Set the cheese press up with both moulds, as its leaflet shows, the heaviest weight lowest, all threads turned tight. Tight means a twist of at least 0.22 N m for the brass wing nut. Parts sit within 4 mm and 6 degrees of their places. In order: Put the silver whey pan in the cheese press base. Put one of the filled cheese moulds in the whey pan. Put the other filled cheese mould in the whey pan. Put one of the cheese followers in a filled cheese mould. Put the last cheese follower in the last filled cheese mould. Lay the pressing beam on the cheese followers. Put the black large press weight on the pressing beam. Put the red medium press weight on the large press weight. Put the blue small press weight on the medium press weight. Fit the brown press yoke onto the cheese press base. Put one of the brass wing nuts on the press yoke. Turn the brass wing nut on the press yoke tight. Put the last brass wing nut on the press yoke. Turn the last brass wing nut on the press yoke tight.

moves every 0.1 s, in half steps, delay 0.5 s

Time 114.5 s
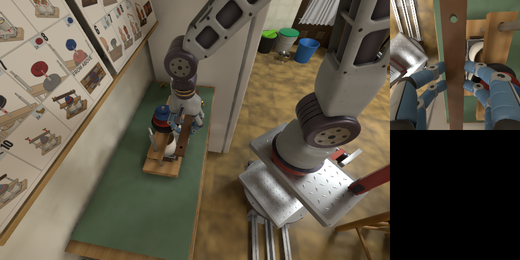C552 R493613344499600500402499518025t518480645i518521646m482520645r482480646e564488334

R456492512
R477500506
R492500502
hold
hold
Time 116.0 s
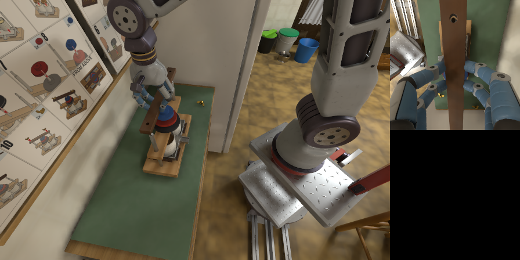C552 R471594350501600501401501517025t518480645i518521646m482520645r482480646e555492336

R503502503
R501504502
R498504501
R498504499
R498504499
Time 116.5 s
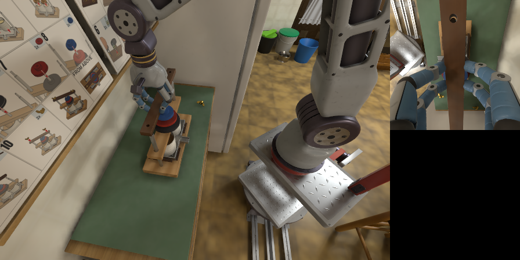C552 R471595349501600501401501517025t518480645i518521646m482520645r482480646e554492336

R500504500
R500504500
hold
R500500500
hold
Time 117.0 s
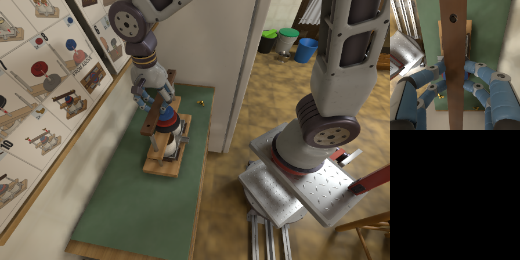C552 R471596349501600501401501517025t518480645i518521646m482520645r482479646e554492336

R500500500
R500508500
R500518500
R500522500
R500520500
R500514500
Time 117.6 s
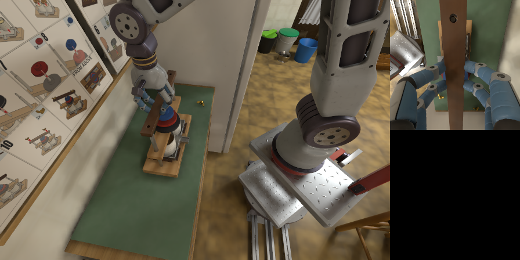C552 R471597349501600501401501517025t518480645i518521646m482520645r482480646e554492336

R500510500
hold
hold
Rt500526488i500463480m500461479r500538480
Rt500509497i500486495m500485495r500514495
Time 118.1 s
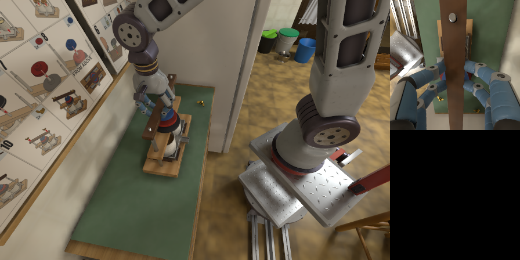C552 R471601349501600501401501517025t518480645i518521646m482520645r482479646e552493336

Rt500499500i500500501m500500501r500500501
Ri500501500r500499500
Rm500501500
Rt500500499i500500499r500500499
Rt500498500i500502500m500502499r500499500
Rt500493500i500507500m500506499r500493500
Rt500492501i500508500m500508500r500492500
Rt500495501i500505500m500506501r500494500
Rt500499501m500502501r500498500
hold
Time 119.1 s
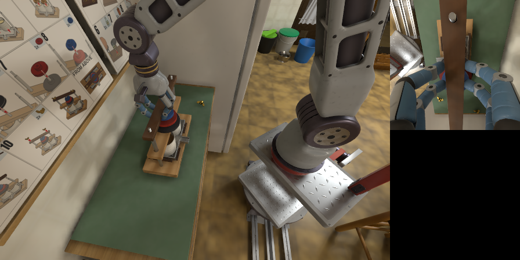C552 R471602349501600501401501517030t518477645i518523646m482523646r482477646e552493336

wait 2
R504482505500496500500t500502500i500499500m500498500r500501500
R508464512500492500500t500505500i500496500m500495500r500504500
R528456527501482502500t500505500
R550462540501474502500t500505500i500496500m500495500r500504500
R571478553500466500500t500504500i500496500m500496500r500504500
